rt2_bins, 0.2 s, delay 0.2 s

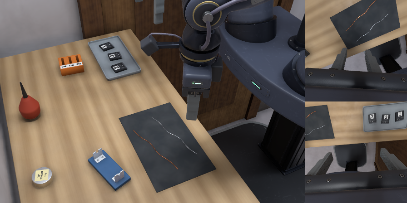R 430 -114 235, 0 0 -100, 0 -100 0, 110. L 460 176 166, 0 0 -100, -50 -87 0, 41. Camera 728 575 631, -30 -66 -69, -91 41 1

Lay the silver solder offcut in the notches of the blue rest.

0 128 128 128 128 128 128 0 127 111 105 128 127 99 181
